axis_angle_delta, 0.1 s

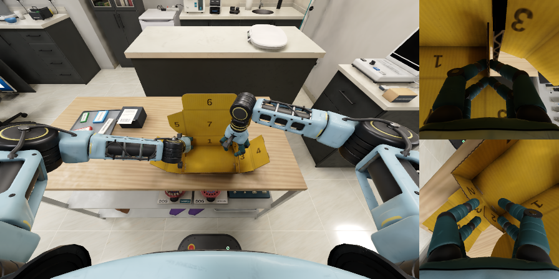R 470 -101 119, 0 1 -100, 57 82 1, 30, tips 19 -24 131, 19 23 131, -19 23 131, -19 -23 131. L 534 118 77, 70 0 -72, 0 100 0, 0, tips 18 5 130, 19 -7 130, -19 -6 131, -19 4 130. Base. Head 0 52. Camera 129 0 620, 61 0 -79, 0 -100 0

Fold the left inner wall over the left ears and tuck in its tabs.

right position: 0.7 -1.9 -1.0; rotation: 0.00 0.00 1.00 28.5; gripper: 3.1; thumb: 0.0 -0.1 0.0; index: 0.0 0.1 0.0; middle: 0.0 0.1 0.0; ring: 0.0 -0.2 0.0
left position: 0.0 0.0 -0.3; rotation: 0.11 0.99 -0.09 0.4; thumb: 0.0 -2.0 -1.2; index: 0.0 3.1 -2.1; middle: 0.0 3.0 -2.2; ring: 0.0 -3.1 -2.3
base: 0.0 0.0 0.0
